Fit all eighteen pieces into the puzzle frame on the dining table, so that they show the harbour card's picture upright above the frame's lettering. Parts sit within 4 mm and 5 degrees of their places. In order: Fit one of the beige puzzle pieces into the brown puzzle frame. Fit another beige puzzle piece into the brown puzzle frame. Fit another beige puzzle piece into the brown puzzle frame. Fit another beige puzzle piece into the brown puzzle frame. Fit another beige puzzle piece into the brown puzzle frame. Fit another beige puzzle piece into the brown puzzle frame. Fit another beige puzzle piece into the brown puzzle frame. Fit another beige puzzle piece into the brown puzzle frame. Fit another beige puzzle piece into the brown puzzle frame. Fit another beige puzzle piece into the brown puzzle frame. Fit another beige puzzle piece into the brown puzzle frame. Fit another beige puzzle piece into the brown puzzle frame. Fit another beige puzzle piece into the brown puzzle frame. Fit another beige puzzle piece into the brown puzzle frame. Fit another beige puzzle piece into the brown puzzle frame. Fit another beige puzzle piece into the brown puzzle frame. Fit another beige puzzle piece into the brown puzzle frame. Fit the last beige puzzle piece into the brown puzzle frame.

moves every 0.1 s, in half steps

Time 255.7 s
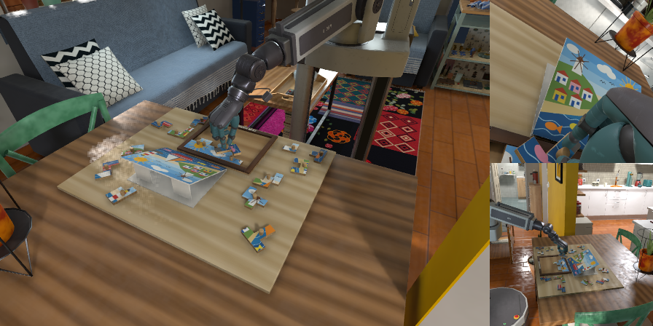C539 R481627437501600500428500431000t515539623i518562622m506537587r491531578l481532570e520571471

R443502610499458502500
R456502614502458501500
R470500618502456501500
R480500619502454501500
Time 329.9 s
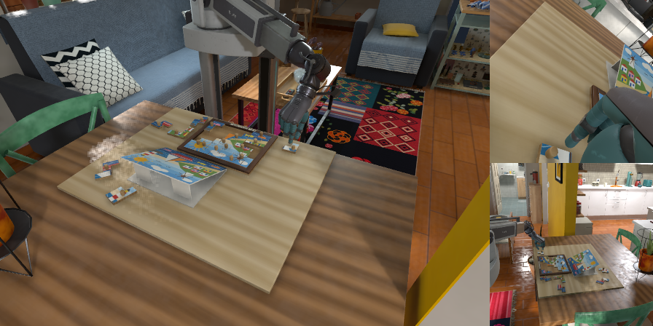C539 R536633450500600500431500427007t514529622i515566623m506536587r491531578l481532570e541578493

R502530492
R503524497
R503518499498498499500
hold
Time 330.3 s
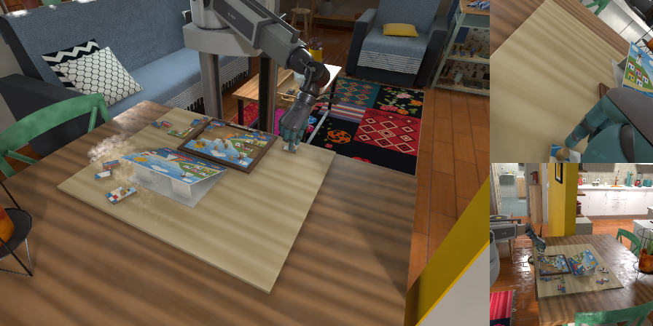C539 R537638448500600500432500427007t514529622i515566623m506536587r491531578l481532570e541582491

hold
hold
Rt500503501i501497500
hold
Rt500504500
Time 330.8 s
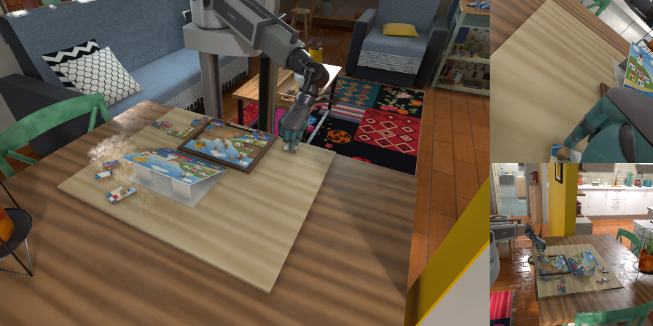C539 R537639448500600500432500427004t515531623i516564623m506536587r491531578l481532570e541582492

Rt501505500i501497500
Rt501506499
Rt501506499i501497499
Rt501505499i501497499
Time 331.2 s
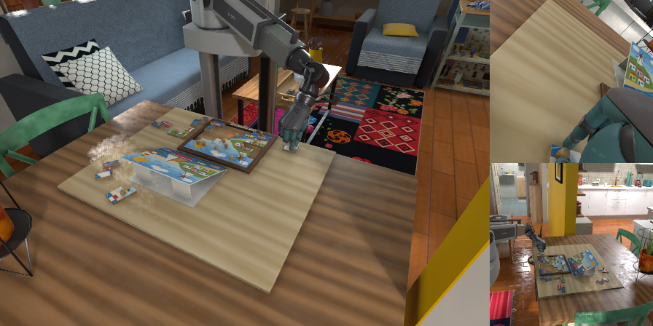C539 R537639448500600500432500427000t515537622i517562622m506536587r491531578l481532570e541582492

Rt501506499i501498500
Rt501507498
Rt501507498
Rt500507498
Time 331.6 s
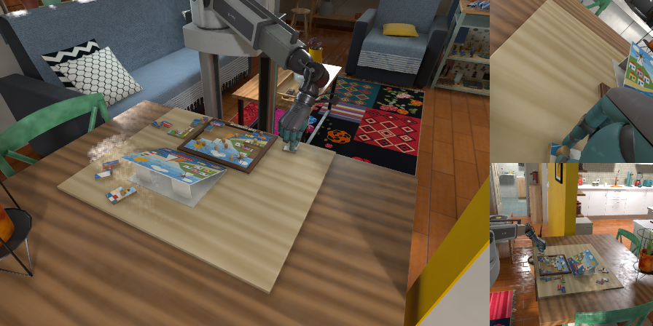C539 R537639448500600500432500427000t516539622i518562622m506536587r491531578l481532570e541582492

hold
Rt499506498
R502492501
R502478501
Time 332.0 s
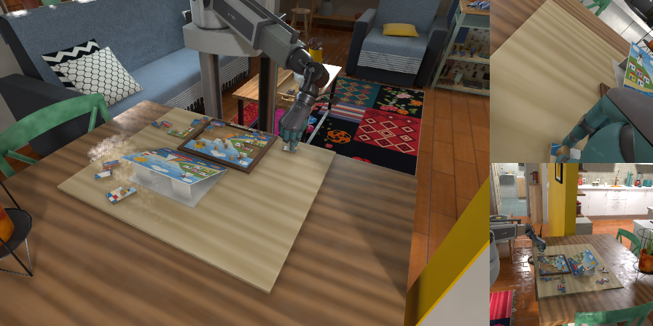C539 R537638448500600500432500427000t515540622i518563622m506537587r491531578l481532570e541581492

R499462502500496500500
R494454505500488500500
R483460507499476502500
R472470510499462502500
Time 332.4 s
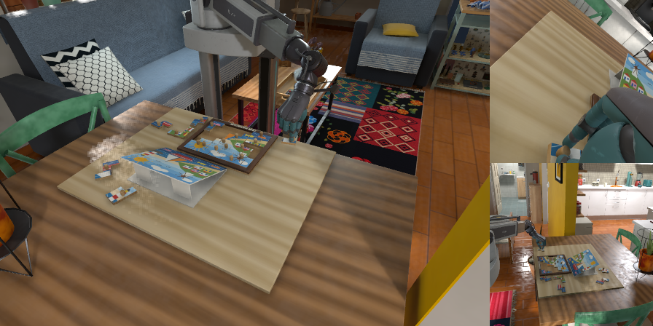C539 R535630449500600500437500423000t515540622i518563622m506537587r491531578l481532570e537574494

R461484511500448500500
R454496513500440500500
R453502510500436500500
R453502509498434499500
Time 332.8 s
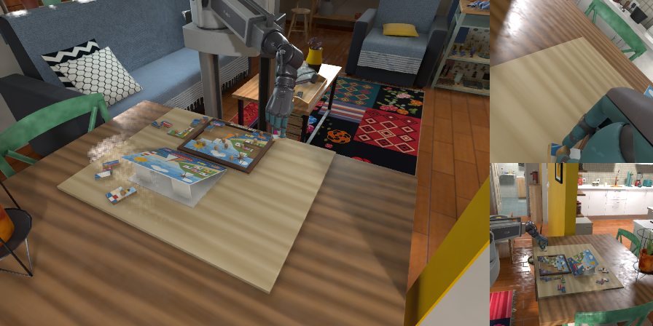C539 R527627451500600500470500405000t515540622i518563622m506537587r491531578l481532570e519571501

R454502500498434499500
R456502495500434500500
R457502491499434502500
R454502494499434502500
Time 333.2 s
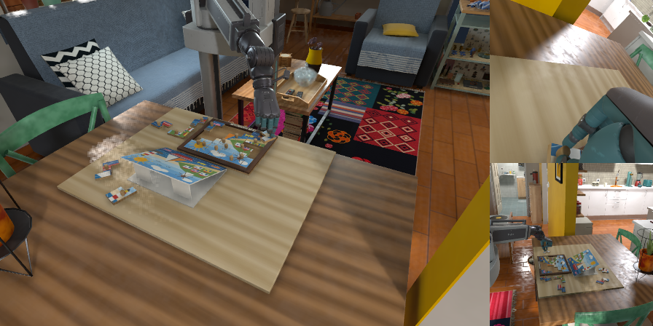C539 R516627450500600500524500403000t515540622i518563622m506537587r491531578l481532570e500571500

R449504503500436500500
R448502513501434498500
R446502525500434500500
R446502533500434500500
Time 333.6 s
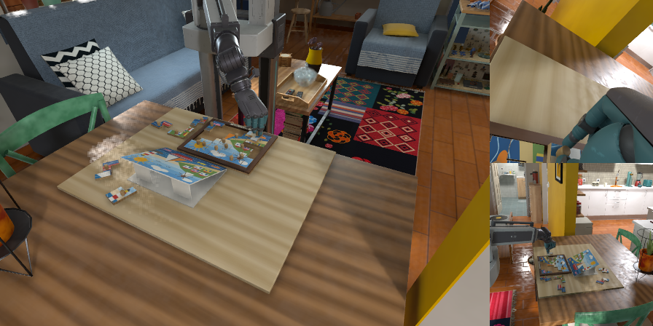C539 R504627452500600499565500424000t515540622i518563622m506537587r491531578l481532570e482570496

R444502537502432501500
R447502536502432501500
R448504532504432501500
R450504526504434501500
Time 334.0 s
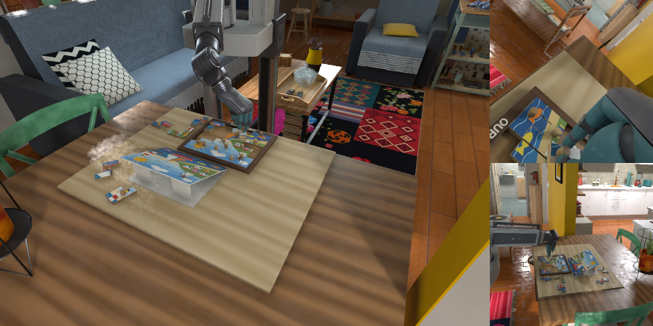C539 R493627460500600499593499463000t515540622i518563622m506537587r491531578l481532570e468571492

R450502520504434501500
R450502518504434501500
R451502516503432503500
R452502514503432503500
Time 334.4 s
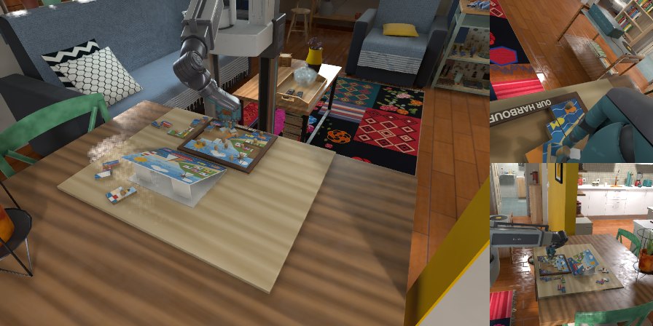C539 R483627463501600499600499504000t515540622i518563622m506537587r491531578l481532570e459571483

R452502514503436503500
R456504514504440501500
R465506512503450503500
R474508509503464503500
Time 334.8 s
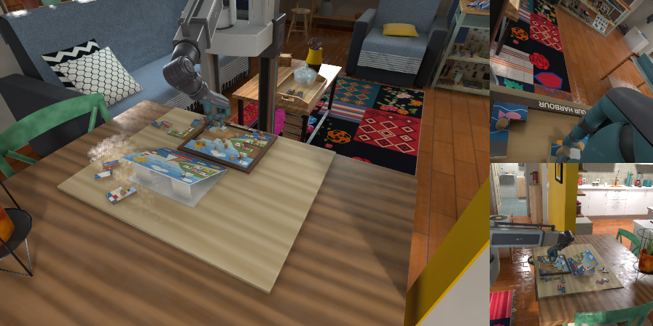C539 R472627466501600499586500550000t515540622i518563622m506537587r491531578l481532570e455571475

R486518506503480503500
R495528503503490503500
R500530500
R502526501
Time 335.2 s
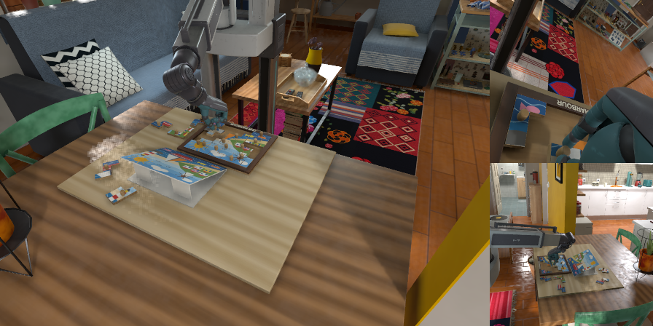C539 R470631466500600500581500559000t515540622i518563622m506537587r491531578l481532570e455575472

hold
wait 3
R502502501
hold
hold
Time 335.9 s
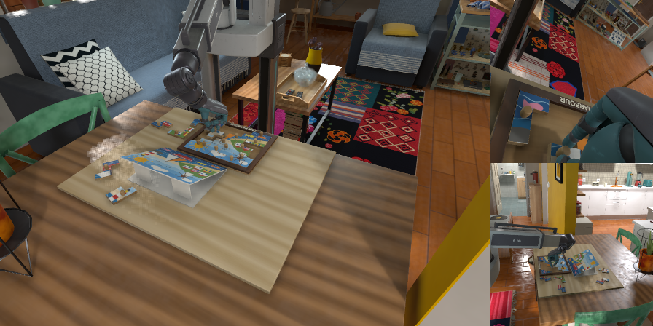C539 R470633466500600500581500558000t515540622i518563622m506537587r491531578l481532570e455576472

R504506501503496497500
R504510499506492495500
R503512499503494497500
R502512501
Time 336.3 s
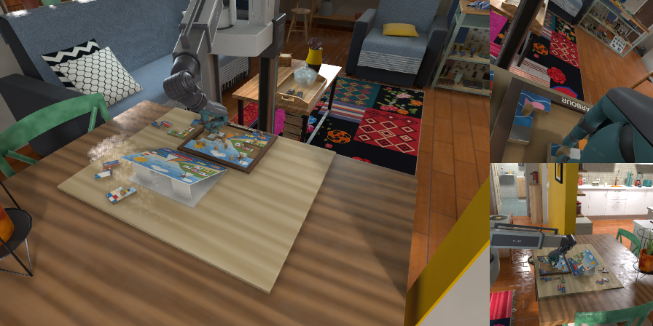C539 R470635466502600503579497561000t515540622i518563622m506537587r491531578l481532570e455578470

R503512499
R504512495
R504508495500498500500
R503506499
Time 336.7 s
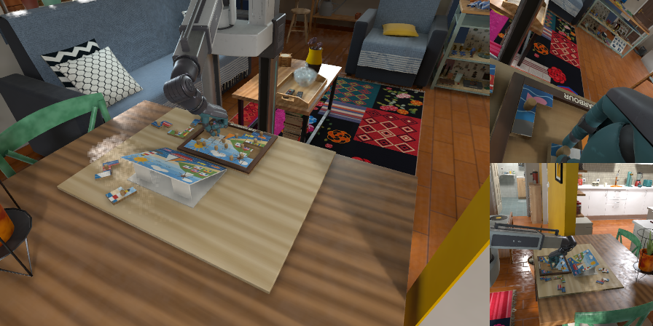C539 R470637465502600503579497562000t515540622i518563622m506537587r491531578l481532570e455580469

R502504501500500500500
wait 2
Rt499500500i500499500
Rt500499500i500499500
Ri500501500
hold
Rt500499500i500502500
hold
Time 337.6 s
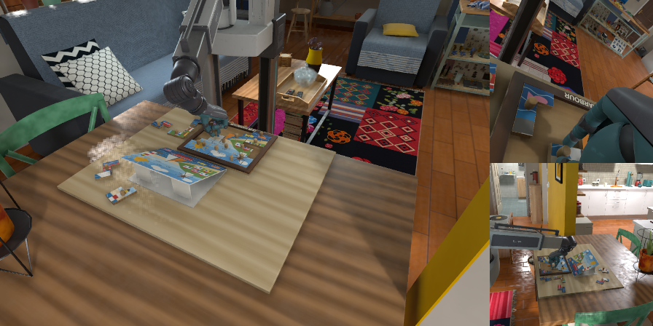C539 R470637465502600503579497562000t515538622i518564623m506536587r491531578l481532570e455580469

Rt500495500i500505501
Rt500492499i499504500
Rt500493500i498502500
Ri498499500
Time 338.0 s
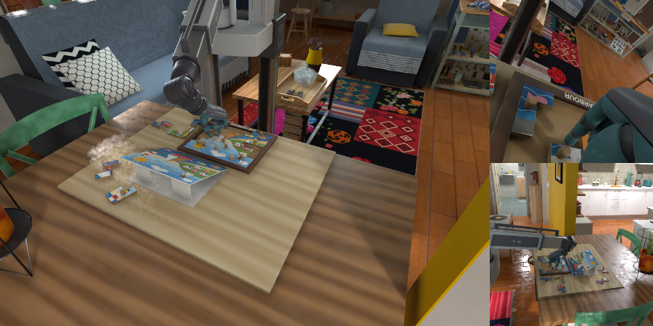C539 R470637465502600503579497562006t515531622i517568623m506536587r491531578l481532570e455580469

R504496501t500498500i499498500
R503488503
R499478504500502500500
R492470506500504500500
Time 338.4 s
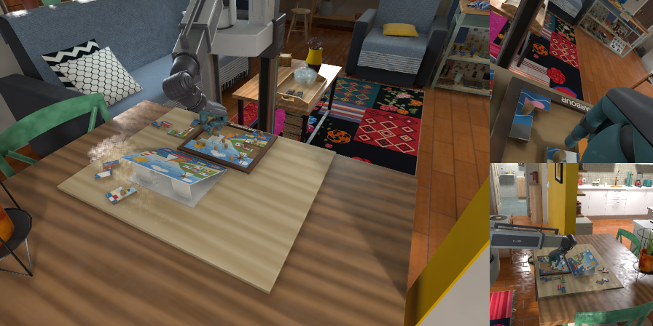C539 R470633466502600503579497561007t515529622i516566623m506536587r491531578l481532570e454578470

R476470511499512502500
R452480519499522502500
R427492526499534502500
R404500533499544502500
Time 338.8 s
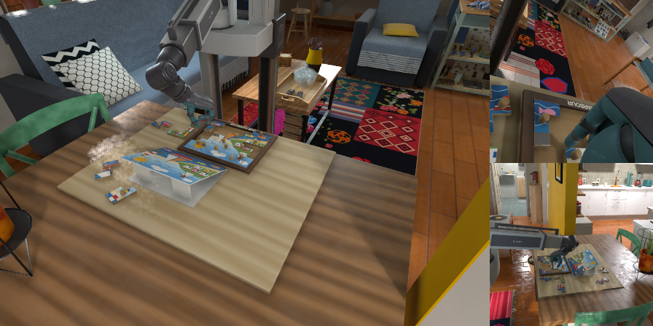C539 R458630470502600502589497545007t515529622i516566623m506536587r491531578l481532570e444574476

R389502539499550502500
R385502540499552504500
R383500541499552504500
R385500540499550504500
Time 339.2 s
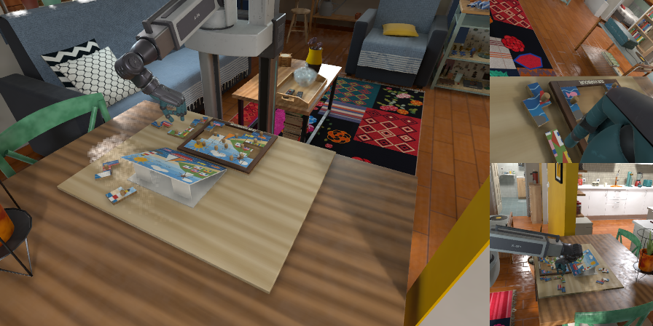C539 R433629478502600500600498509007t515529622i516566623m506536587r491531578l481532570e421573492

R392502538499548504500
R406502534501542504500
R427502527501534504500
R453504517499522502500
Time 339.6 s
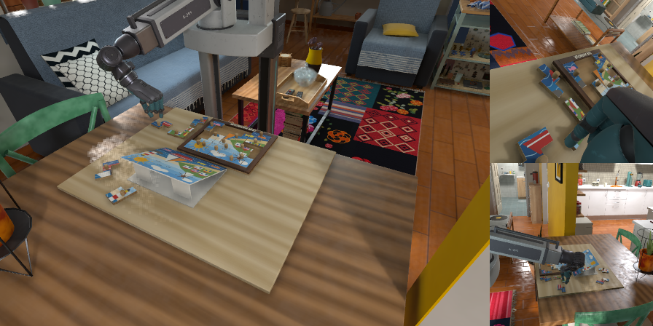C539 R415630484501600500598499481007t515529622i516566623m506536587r491531578l481532570e405573506

R476508509499512502500
R492510504
hold
R504504499
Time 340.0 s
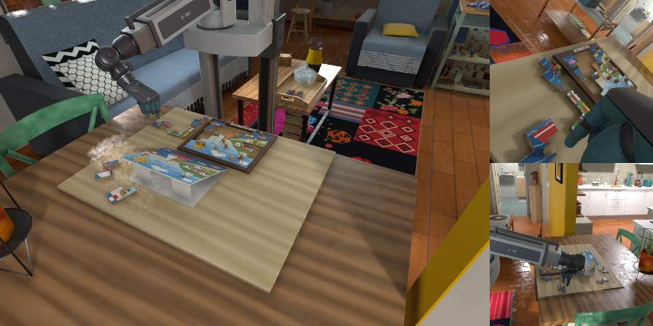C539 R412631485500600500597500477007t515529622i516566623m506536587r491531578l481532570e402574508

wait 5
R502500501
hold
hold
R510510507
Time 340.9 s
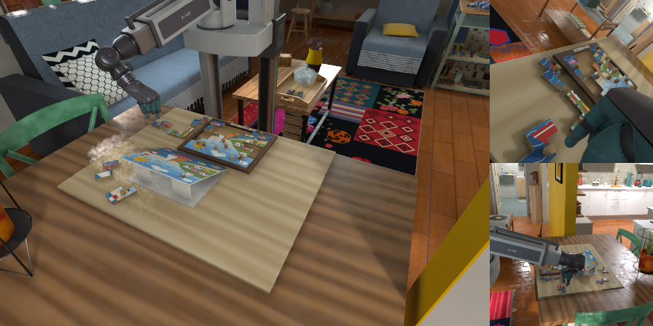C539 R413631485500600500597500477007t515529622i516566623m506536587r491531578l481532570e402574508

R515522511
R516528509
R511528505
R507524504
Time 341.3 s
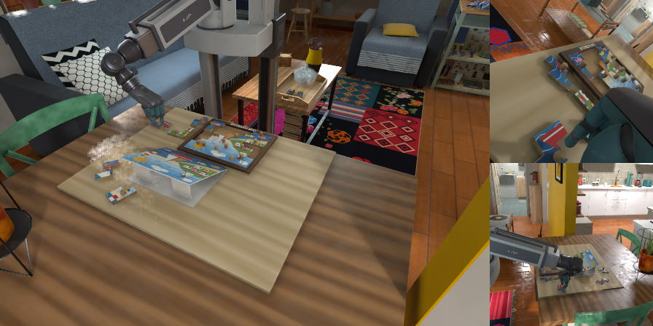C539 R415637486500600500597500477007t515529622i516566623m506536587r491531578l481532570e404577509

R504518501
R502508501
hold
hold
Rt500503501i501497500
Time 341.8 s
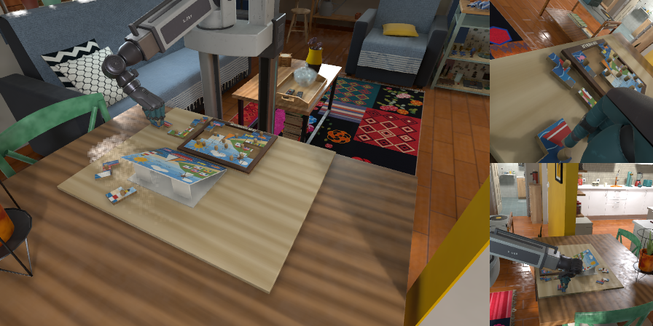C539 R415638487500600500597500477007t515529622i516566623m506536587r491531578l481532570e404579509

hold
Rt500504500
Rt500505500i501497500
Rt501506499
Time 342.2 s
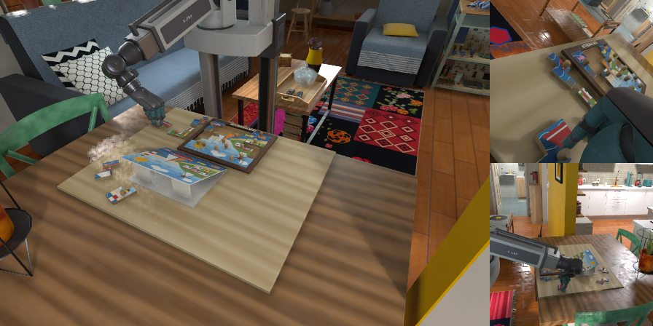C539 R415638487500600500597500477000t515534623i517562622m506536587r491531578l481532570e404579509

Rt501505499i501497499
Rt501505499i501497499
Rt501505499i501498500
Rt501506499
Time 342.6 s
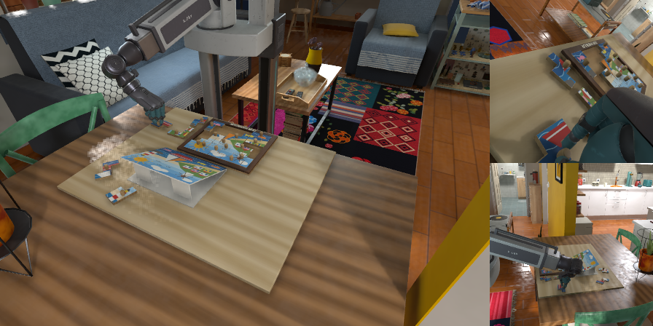C539 R415638487500600500597500477000t516538622i518562622m506536587r491531578l481532570e404579509

Rt500506499
Rt500507498i501498500
Ri501497500
Rt499506498
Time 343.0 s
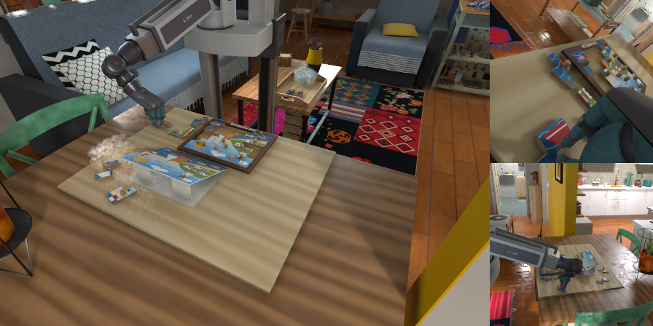C539 R415638487500600500597500477000t516540622i519562623m506536587r491531578l481532570e404579509

R504490501
R504476501
R506462500500504500500
R511456497500510500500
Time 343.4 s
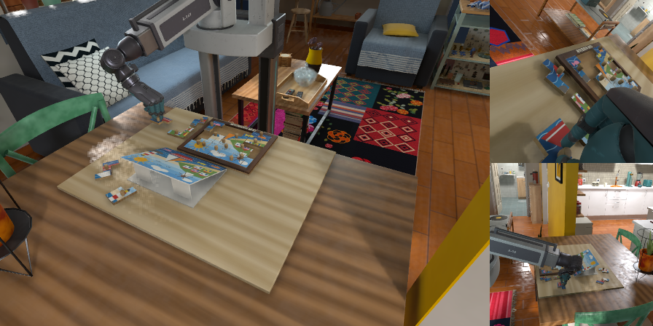C539 R416632486500600500597500475000t515540622i519562623m506537587r491531578l481532570e405575510

R521458494500524500500
R528468486500538500500
R528484463500550500500
R525496441498560499500
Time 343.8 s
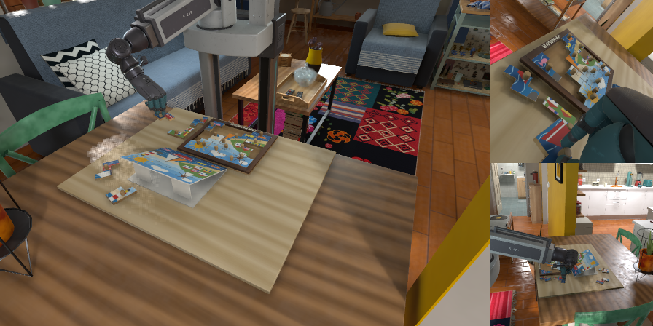C539 R420626481500600501586500448000t515540622i519562623m506537587r491531578l481532570e411569513

R521500427498566499500
R522500421497566501500
R529500415497566501500
R536502413497566501500
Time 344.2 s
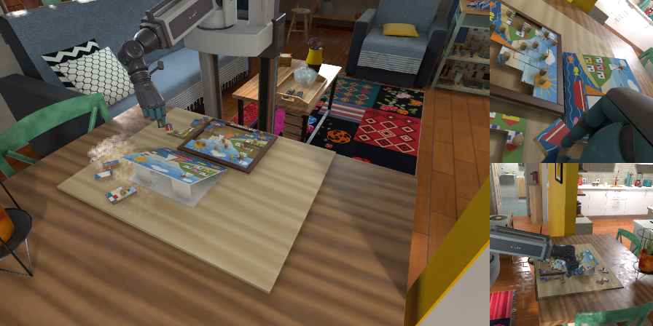C539 R425626464500600501552501415000t515540622i519562623m506537587r491531578l481532570e420569509

R548502412497566501500
R559502418497566501500
R574500429496566501500
R589500437496566501500
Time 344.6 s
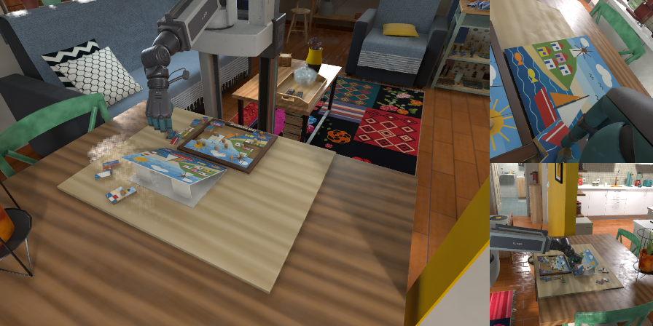C539 R438626448501600501508501400000t515540622i519562623m506537587r491531578l481532570e438569500

R603500452497566501500
R611502467497566501500
R614502489497566501500
R612502510497566501500
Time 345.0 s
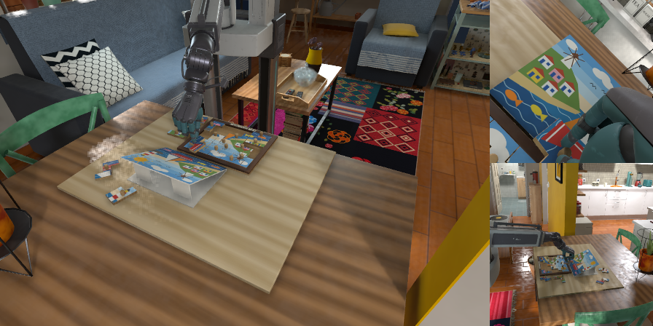C539 R459627443500600501461501408000t515540622i519562623m506537587r491531578l481532570e465570495

R604502528498566499500
R594502542498566499500
R583502557500566500500
R571502568502566501500
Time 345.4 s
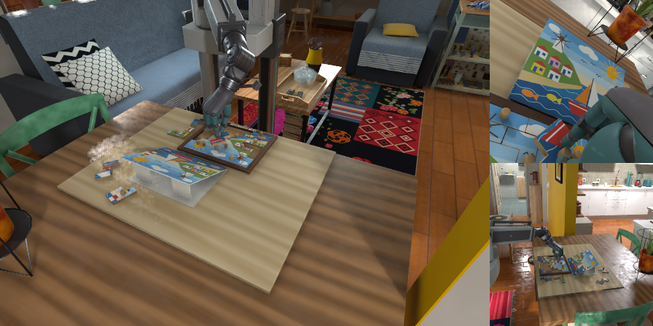C539 R477626453500600499423499436000t515540622i519562623m506537587r491531578l481532570e490570498

R560504575503568499500
R550504576503566499500
R541506576503566499500
R539506571503566499500
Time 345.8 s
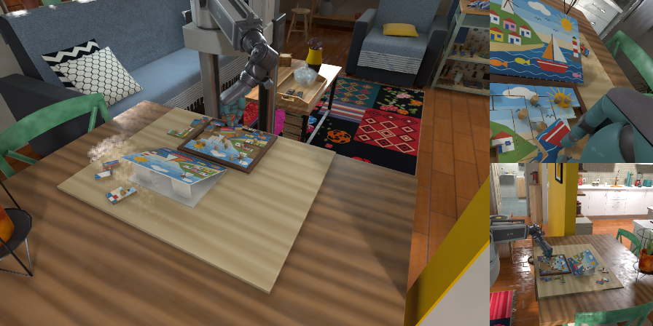C539 R487626468499600498402499478000t515540622i519562623m506537587r491531578l481532570e505571502

R538504552503564497500
R540504533505560497500
R536508518505548497500
R530512505504536499500
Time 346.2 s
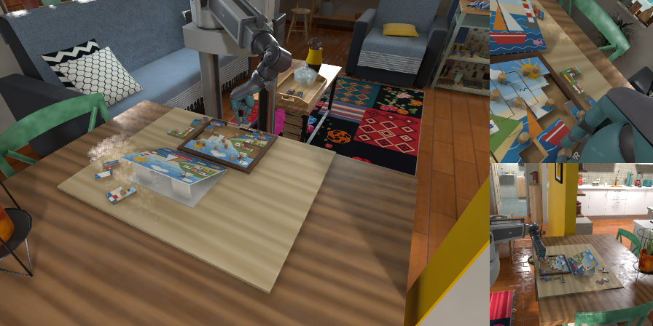C539 R494627474499600499401500516000t515540622i519562623m506537587r491531578l481532570e513571498

R519522500503520499500
R511530499503510499500
R504530501
R502524501
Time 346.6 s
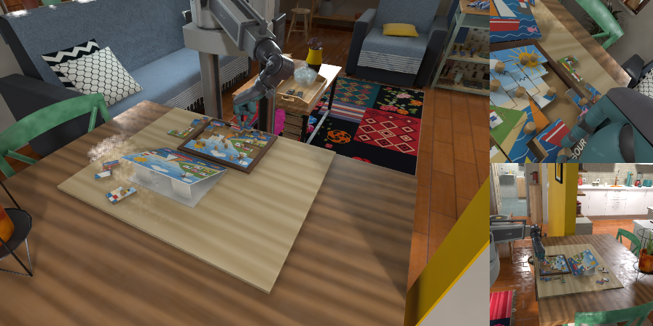C539 R495632474500600500403500523000t515540622i519562623m506537587r491531578l481532570e515575494

R502514501
hold
hold
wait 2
R504504501497494503500
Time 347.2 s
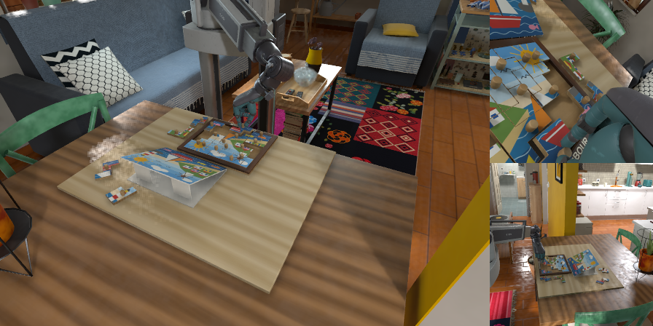C539 R495633474500600500403500523000t515540622i519562623m506537587r491531578l481532570e515577494

R504506501494490505500
R503508503497492503500
R501508503
R502510501
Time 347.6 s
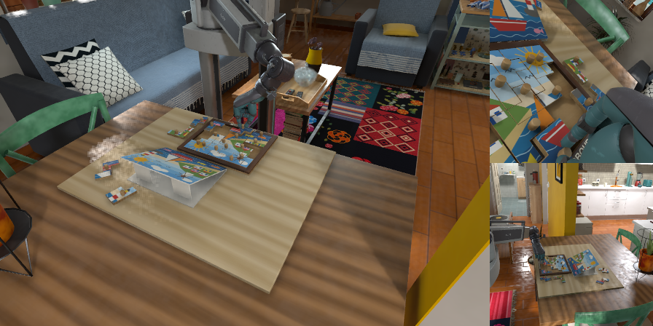C539 R495634474498600498402498518000t515540622i519562623m506537587r491531578l481532570e516578496

R502512501
R504512499
R506508500
R504506499
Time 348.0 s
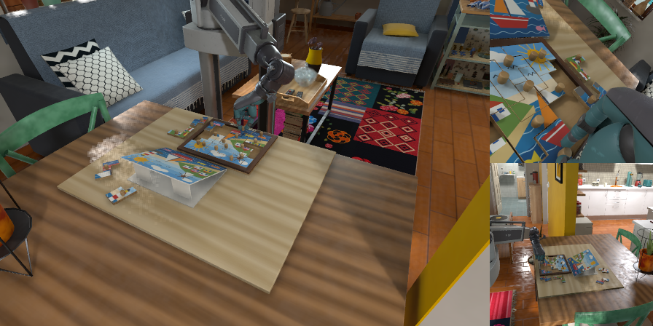C539 R496636474498600498402498518000t515540622i519562623m506537587r491531578l481532570e516579496

R502506501
hold
hold
R504502501
hold
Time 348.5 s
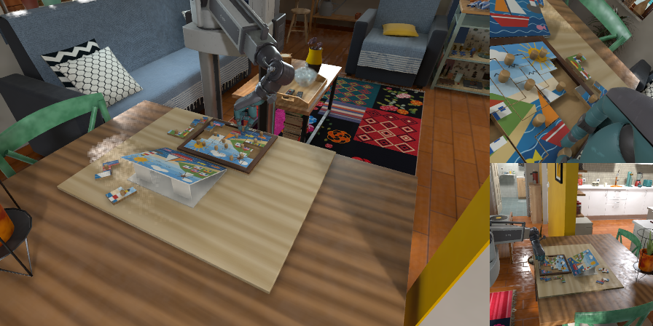C539 R496637474498600498402498518000t515540622i519562623m506537587r491531578l481532570e516580496

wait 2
Rt499500500i500499500
Rt500501500i500501500
Rt500499500
Ri500501500
Rt500499499i500501500
Ri500502500
Rt500495500i500505501
Rt500491500i498505500
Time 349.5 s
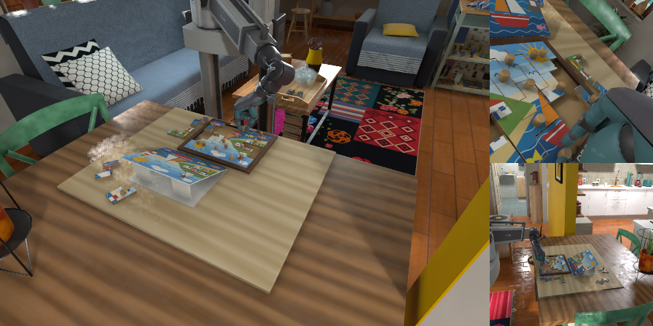C539 R496637474498600498402498518000t515537622i519566623m506536587r491531578l481532570e516580496

Ri497502500
Ri497499500
R502496501
R502486501i499499500
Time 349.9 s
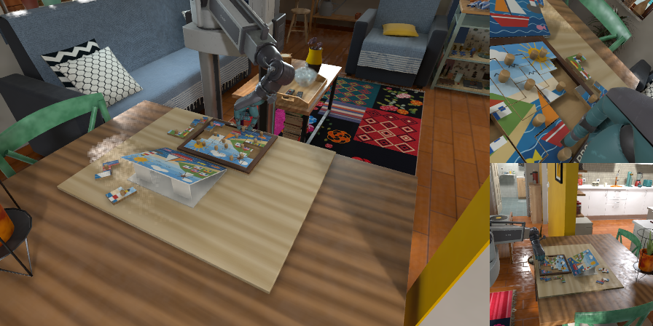C539 R496636474498600498402498518007t515529622i516567623m506536587r491531578l481532570e516580496

R498476499500498500500i499499500
R492470498500496500500
R474474490500492500500
R449484476500488500500
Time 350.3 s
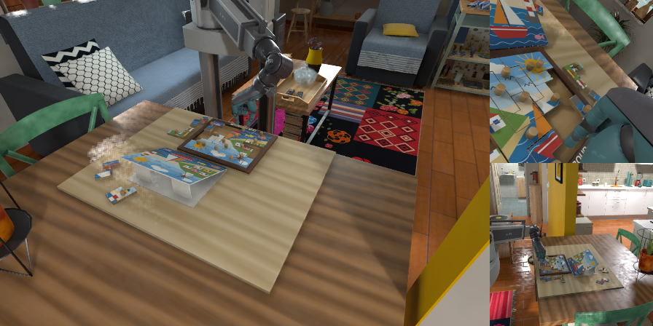C539 R493630473498600498401499515007t515529622i515566623m506536587r491531578l481532570e513575496

R423496464499482502500
R405500456499476502500
R391502452501472503500
R386502450499470502500
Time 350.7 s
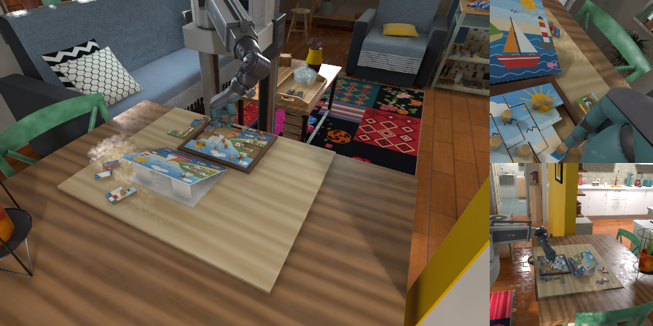C539 R474630464499600499400499499007t515529622i515566623m506536587r491531578l481532570e497574492

R388502449499470502500
R386500448499470502500
R384500447499470502500
R384502449499470502500
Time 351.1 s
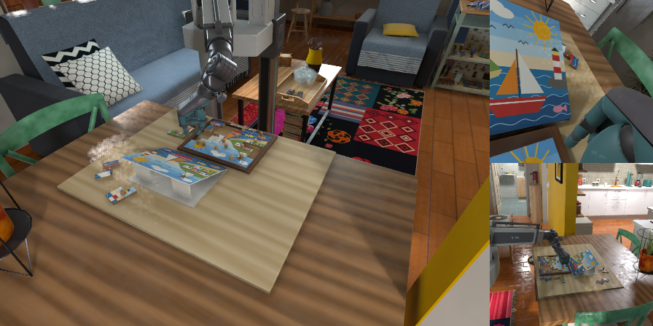C539 R453630454500600500402500481007t515529622i515566623m506536587r491531578l481532570e477573488

R384502447497472501500
R386502448497472501500
R386500448497472501500
R386500450499470502500
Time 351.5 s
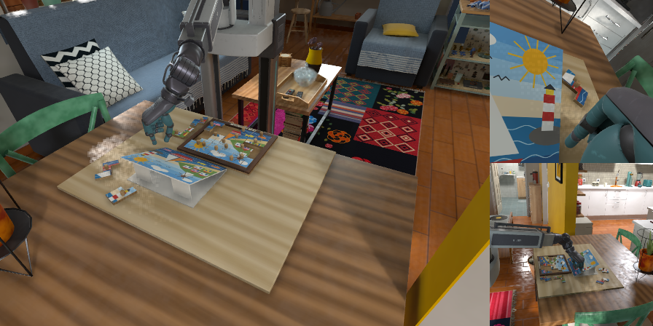C539 R429630443500600500408500461007t515529622i515566623m506536587r491531578l481532570e455573482

R384500447499470502500
R386502448497472501500
R393502452497474501500
R408500459497476501500
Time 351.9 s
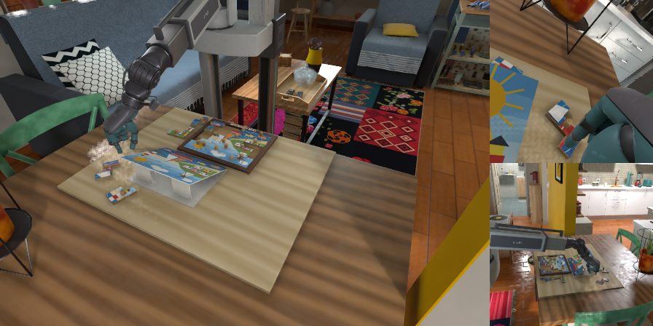C539 R402630431501600501419501441007t515529622i515566623m506536587r491531578l481532570e432573475

R428500467499482502500
R452504479499488502500
R476506488497494501500
R495508496497498501500
